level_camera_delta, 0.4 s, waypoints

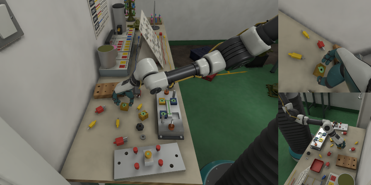R -91 509 497, -3 100 1, -97 -3 23, 44, tips 15 17 124, 24 76 125, 6 76 125, -10 40 66, -22 39 60. Base. Camera 550, -3 67 74, 100 4 0

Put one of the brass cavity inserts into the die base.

R500511500500500500474t501513498i500490500m500490499r500500500l500500499 B500500500
